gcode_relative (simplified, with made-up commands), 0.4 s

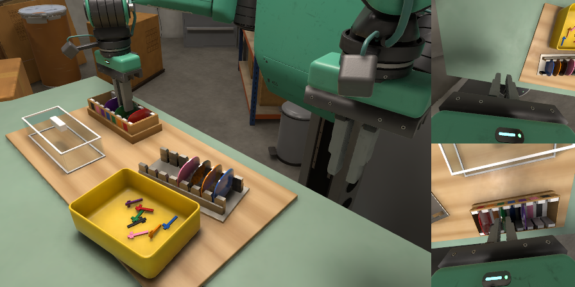R 514 -179 928, 0 4 -100, 19 -98 -4, 12. L 435 335 1037, -1 1 -100, 20 -98 -1, 12. Camera 732 488 1267, -48 -68 -56, -82 58 0

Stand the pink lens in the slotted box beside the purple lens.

T1 G91 G1 X-0.3 Y21.0 Z30.2 A0.0 B0.0 C1.0 S12.1
T2 G91 G1 X-0.2 Y-0.3 Z0.2
